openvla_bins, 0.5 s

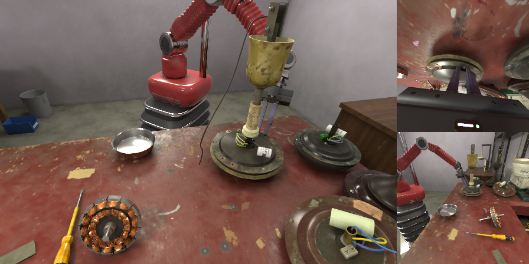R 231 -3 734, -32 94 -9, 90 27 -35, 17. Camera 479, 4 -82 -57

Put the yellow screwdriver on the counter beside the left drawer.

102 122 134 129 97 108 33
